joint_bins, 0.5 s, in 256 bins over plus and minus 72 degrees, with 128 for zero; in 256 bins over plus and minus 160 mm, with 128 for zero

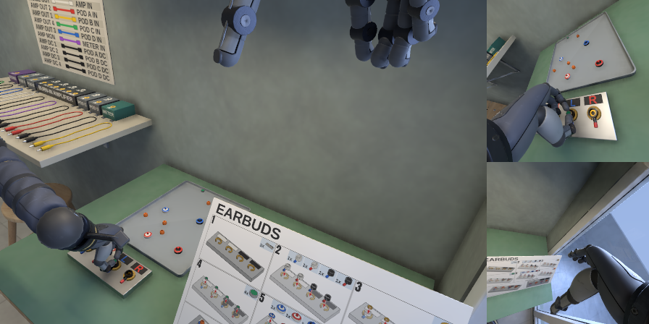R joints 120 33 -75 104 87 -103 69, 480 -100 582, 0 0 -100, 100 0 0, 96, tips 15 -12 123, 21 106 124, 4 106 125, -13 107 122, -28 104 102. L joints -7 50 -48 128 -8 -101 117, 290 293 27, 0 0 -100, -50 -87 0, 1, tips 18 -34 106, 18 -57 108, 6 -44 68, -10 -41 61, -22 -40 55. Torso joints 779. Base. Camera 350 -301 618, 34 80 -49, 93 -37 6

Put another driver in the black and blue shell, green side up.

128 128 128 128 128 128 128 255 128 128 128 128 128 128 128 128 128 128 128 128 128 128 128 128 128 128 127 128 129 128 0 128 128 128 128 128 128 128 128 128 128 128 128 128 128 128 128 128 128 128
